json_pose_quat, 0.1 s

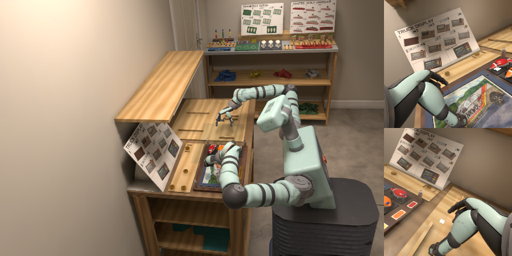R 514 -350 82, 2 42 -91, 100 -1 1, 53, tips 12 -7 102, 13 81 105, 5 37 63. L 514 35 82, 2 -42 -91, -100 -2 -2, 52, tips 13 5 103, 13 -81 105, 5 -37 62. Base. Camera 258 1256 1085, 23 -82 -53, -97 -21 -10
{"right": {"position": [0.514, -0.350, 0.082], "rotation": [0.148, -0.694, -0.687, -0.157], "gripper": 0.053, "thumb": [0.012, -0.007, 0.102], "index": [0.013, 0.081, 0.105], "middle": [0.005, 0.037, 0.063]}, "left": {"position": [0.514, 0.035, 0.082], "rotation": [0.145, 0.694, -0.686, 0.160], "gripper": 0.052, "thumb": [0.013, 0.005, 0.103], "index": [0.013, -0.081, 0.105], "middle": [0.005, -0.037, 0.062]}, "base": [0.000, 0.000, 0.000]}

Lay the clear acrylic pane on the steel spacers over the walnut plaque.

{"right": {"position": [0.514, -0.346, 0.083], "rotation": [0.149, -0.690, -0.690, -0.158], "gripper": 0.051, "thumb": [0.017, -0.006, 0.102], "index": [0.018, 0.078, 0.106], "middle": [0.005, 0.036, 0.063]}, "left": {"position": [0.513, 0.031, 0.083], "rotation": [0.146, 0.690, -0.691, 0.159], "gripper": 0.050, "thumb": [0.017, 0.005, 0.103], "index": [0.018, -0.077, 0.106], "middle": [0.006, -0.037, 0.062]}, "base": [-0.001, 0.006, 0.000]}
